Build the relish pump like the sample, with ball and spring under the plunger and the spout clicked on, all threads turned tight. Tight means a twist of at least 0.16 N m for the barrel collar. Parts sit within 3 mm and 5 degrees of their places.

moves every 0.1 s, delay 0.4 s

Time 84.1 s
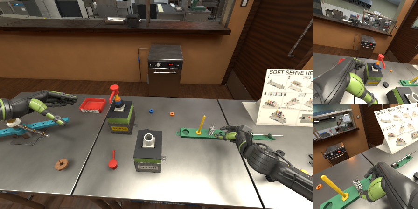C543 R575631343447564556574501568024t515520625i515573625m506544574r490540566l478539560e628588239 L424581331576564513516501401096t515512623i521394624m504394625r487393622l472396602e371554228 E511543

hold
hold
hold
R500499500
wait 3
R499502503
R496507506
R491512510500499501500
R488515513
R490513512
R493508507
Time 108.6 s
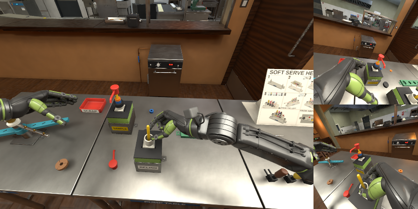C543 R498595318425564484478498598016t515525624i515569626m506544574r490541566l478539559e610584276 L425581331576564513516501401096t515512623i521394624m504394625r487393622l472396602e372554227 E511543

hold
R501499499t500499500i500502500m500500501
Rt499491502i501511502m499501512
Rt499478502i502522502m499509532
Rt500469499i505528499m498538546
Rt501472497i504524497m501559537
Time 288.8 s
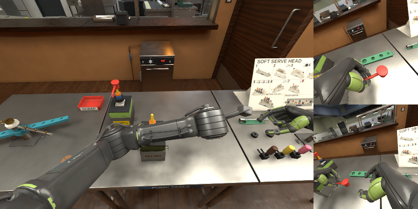C543 R594592320422563503505501600024t516520625i515574625m506543574r490540566l479539559e635555220 L547611325530596498519492402004t515463624i524444626m506444625r490457556l478458551e467595306 E506544

hold
L499504499
L499510500e496499502
L500519500e492494506
L500526499500500499500e490493507
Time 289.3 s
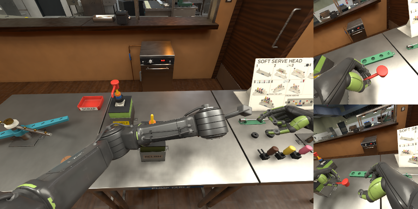C543 R594592320422563503505502600024t516520625i515574625m506543574r490540566l479539559e635555219 L546611325530596498519492402004t515463624i524444626m506444625r490457556l478458551e467595305 E506544

L500530499e490494506
L499531499e492493506
L500531499499501499500e494495504
L500531500e497503499
L500525499
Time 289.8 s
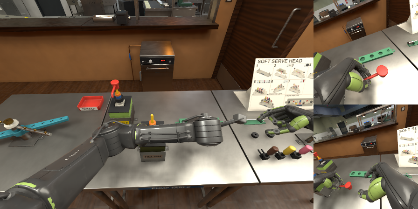C544 R594592320422563503505502600024t516520625i515574625m506543574r490540566l479539559e635555219 L547621325530595498519492402004t515463624i524444626m506444625r490457556l478458551e463593307 E506544

L499519499
L499512499
L499508499
hold
hold
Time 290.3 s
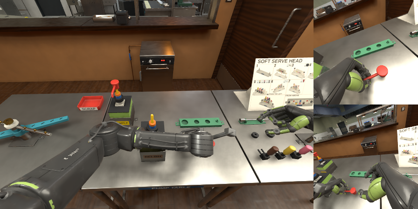C544 R594592320422563503505502600024t516520625i515574625m506543574r490540566l479539559e635555219 L548637325531595496518491402004t515463624i524444626m506444625r490457556l478458551e460593307 E506544

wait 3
L499499499
hold
hold
L499500499
L499501499
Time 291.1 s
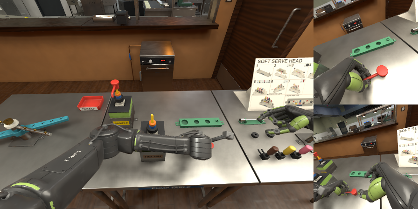C544 R594592320422563503505502600024t516520625i515574625m506543574r490540566l479539559e635555219 L548640325531595497518491402004t515463624i524444626m506444625r490457556l478458551e460595306 E506544

L499501499501500500500
L499501499
hold
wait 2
Lt501491497i499505498m500504498
Lt501500500i500501500m500501500
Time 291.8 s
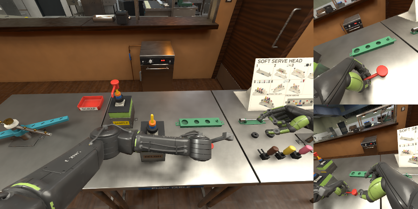C544 R594592320422563503505502600024t516520625i515574625m506543574r490540566l479539559e635555219 L548641325531595497518491402004t515463624i524444626m506444625r490457556l478458551e460596306 E506544

Lt500502500i500498500m500498500
Lt500504500i500496500m500496500
Lt500509500i500488500m500489500r500501502l500501501
Lt500511500i500487500m500488500r500502504l501503503
Lt500508500i499492500m500492500r500501503l501502505
Lr500501506
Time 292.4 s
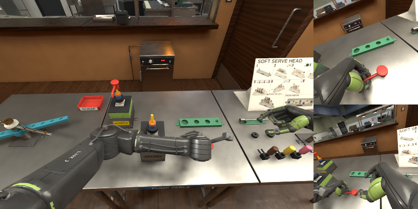C544 R594592320422563503505502600024t516520625i515574625m506543574r490540566l479539559e635555219 L548641325531595497518491402008t516465625i524443626m506443625r490457556l478458551e460596306 E506544

Ll500500502
Lr500501505l500499503
Lr500500502
Lr500500502l500500503
hold
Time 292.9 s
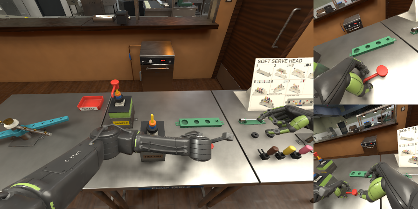C544 R594592320422563503505502600024t516520625i515574625m506543574r490540566l479539559e635555219 L548641325531595497518491402030t515476624i523431626m506431625r490459562l479461556e460596306 E506544

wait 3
Rt499500500i500501501m500500501
Rt499493501i501509502m499501512
Rt499481501i502519501m499510532
Rt500473499i506526499m498539546
Rt500476497i505521497m501559536
Ri506512497m501546516
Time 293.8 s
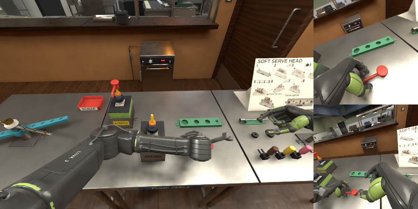C544 R594592320422563503505502600024t515520625i515574626m506543574r490540566l479539559e635555219 L548641325531595497518491402030t515476624i523431626m506431625r490460566l478461559e460596306 E506544

Rm502528502
hold
Rm500505500
hold
Rt500504501i500501500m500497500
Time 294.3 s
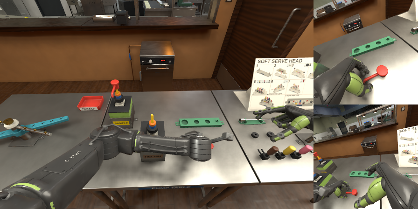C544 R594592320422563503505502600093t515490623i522601626m506596625r490540566l479539559e635555219 L548641325531595497518491402030t515476624i523431626m506431625r490460566l478461559e460596306 E506544

Rt500517501i500491499m500488500 L498495499
Rm500488500 L496489499
Rt500513500i500491499m500488500 L492478500
Rt500506500i500489500m500488500 L488468501e493486509
R496501500500500499500t500508500i500493500m500488500 L486459507501500499500e490481512
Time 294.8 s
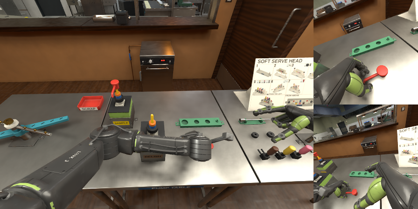C544 R594592320422563503505502600096t515491623i524601626m506604625r490540566l479539559e635555219 L548641325531595497518491402030t515476624i523431626m506431625r490460566l478461559e460596306 E506544

R492505502500500497500i500495500m500495500 L485451514501500497500e488479512
R485510509500500494500i500496500m500496500 L483448521501499496500e484477512
R478514518499500489500t501504500i500497500m500499500r500500499 L481448525502499495500e482476511
R471518525499499483500t501500500i500499500r500499500 L479450525502500494500e479479509
R465518530499499479500t500502500i500499500m500498500r500499500 L477453524502500494500e477481507
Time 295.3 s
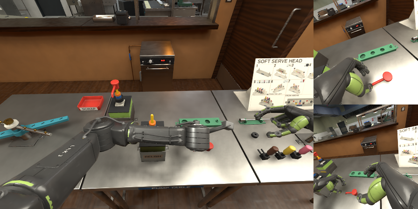C543 R593593321423563503505502600059t515510624i523584625m506583625r490540566l479539559e635555219 L543625328532595498518492402030t515476624i523431626m506431625r490460566l478461559e456590310 E506544

R462520525499499476500t500499500r500500501 L474455523503499494500e476483505
R461524512499499474500m500499500 L471456521503499493500e473484503
R462529500500499473500 L467458518503500493500e469486500
R464535489500499473500 L461458515503500493500e464488497
R469538484501500475500 L455460513503499492500e459491493
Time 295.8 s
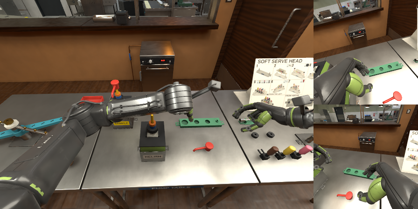C544 R580603332443582500504503600052t515514624i523581625m506581625r490540566l479539559e635556234 L532598341542591502518494402030t515476624i523431626m506431625r490460566l478461559e445579315 E506544

R478536484501500480500 L450465510503499492500e456493489
R486530488501500487500 L447469505503499492500
R493522493500499492500 L444475499503500492500
R498512497500499496500 L442481494503500492500
R500504498500500498500 L440487489502499492500
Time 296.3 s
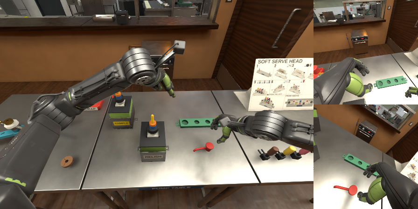C544 R563623329487599498502502600053t515513624i523581625m506581625r490540567l479539559e630558257 L512576351554584508519497402030t515476624i523431626m506431625r490460566l478461559e426572314 E506544

L439492485502499493500
R499499499 L440498481502500493500e442497439
L445502479502500494500
L453503480502500495500
L460504482501500496500
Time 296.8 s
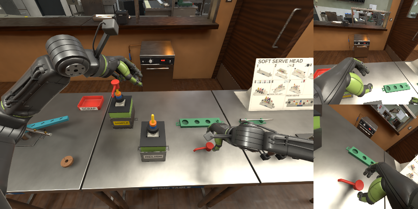C544 R562631326498600499502502600053t515513624i523581625m506581625r490540567l479539559e627563264 L482564349566574513520499402030t515476624i523431626m506431625r490460566l478461559e398572299 E506544

L464504484501500497500
L466502485501500497500
L468499486501500497500e497436441
L475496490e503463463
L484496495e503483481
